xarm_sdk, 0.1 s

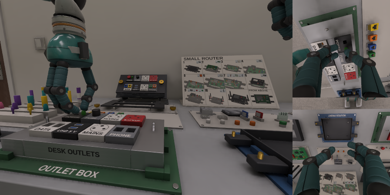R 414 -231 216, 0 0 -100, 0 100 0, 30, tips 0 -24 146, 12 23 147, -12 23 147. L 434 196 72, 0 -1 -100, 95 -31 0, 14, tips 0 16 146, 12 -15 147, -12 -14 146. Base. Camera 184 10 133, 98 11 -16, 11 -99 0
right.set_servo_cartesian([413.8, -230.8, 215.8, 179.9, 0.0, 179.9])
right.set_gripper_position(205)
right.move_thumb(0.0, -24.1, 145.6)
right.move_index(11.5, 23.5, 146.7)
right.move_middle(-11.5, 23.5, 146.7)
left.set_servo_cartesian([434.2, 195.9, 72.2, 179.8, 0.5, 72.1])
left.set_gripper_position(93)
left.move_thumb(0.0, 16.1, 145.9)
left.move_index(11.5, -15.4, 146.8)
left.move_middle(-11.5, -14.4, 146.2)
base.move(0.0, 0.0, 0.0)

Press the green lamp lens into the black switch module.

right.set_servo_cartesian([413.9, -230.7, 215.8, 179.9, 0.0, 179.9])
right.set_gripper_position(207)
right.move_thumb(0.0, -24.3, 145.6)
right.move_index(11.5, 23.0, 147.0)
right.move_middle(-11.5, 23.0, 147.0)
left.set_servo_cartesian([432.6, 197.1, 61.0, 180.2, 0.4, 72.1])
left.set_gripper_position(95)
left.move_thumb(0.0, 16.6, 146.0)
left.move_index(11.5, -16.0, 146.3)
left.move_middle(-11.5, -14.5, 146.2)
base.move(-0.1, 0.1, 0.0)
